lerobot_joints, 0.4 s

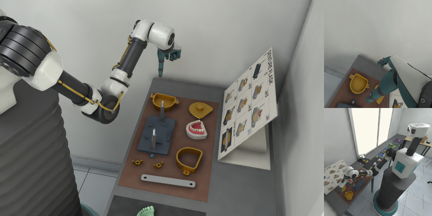R joints 28 10 98 19 -88 -10, 563 -262 212, 2 0 -100, 97 24 2, 96, tips 15 -12 123, 24 105 124, 6 106 125, -10 40 66, -21 39 59. Torso joints 445. Base. Camera -434 -822 999, 65 37 -66, 52 -85 4
{"j1.pos": 28.0, "j2.pos": 10.2, "j3.pos": 97.6, "j4.pos": 18.5, "j5.pos": -87.7, "j6.pos": -10.1, "grip.pos": 100, "thumb_x.pos": 15.0, "thumb_y.pos": -12.3, "thumb_z.pos": 123.0, "index_x.pos": 23.7, "index_y.pos": 105.4, "index_z.pos": 124.3, "middle_x.pos": 6.1, "middle_y.pos": 106.3, "middle_z.pos": 125.3, "ring_x.pos": -9.9, "ring_y.pos": 40.0, "ring_z.pos": 66.3, "little_x.pos": -21.1, "little_y.pos": 39.3, "little_z.pos": 59.3, "t1.pos": 445.4, "forward.pos": 0.0, "left.pos": 0.0, "turn_left.pos": 0.0}

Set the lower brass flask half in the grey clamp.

{"j1.pos": 27.3, "j2.pos": 10.0, "j3.pos": 96.9, "j4.pos": 18.3, "j5.pos": -86.5, "j6.pos": -10.5, "grip.pos": 100, "thumb_x.pos": 14.9, "thumb_y.pos": -12.0, "thumb_z.pos": 123.1, "index_x.pos": 23.8, "index_y.pos": 105.4, "index_z.pos": 124.3, "middle_x.pos": 5.4, "middle_y.pos": 106.3, "middle_z.pos": 125.3, "ring_x.pos": -9.8, "ring_y.pos": 39.9, "ring_z.pos": 66.9, "little_x.pos": -20.9, "little_y.pos": 39.4, "little_z.pos": 59.3, "t1.pos": 445.4, "forward.pos": 0.1, "left.pos": -0.1, "turn_left.pos": 0.0}
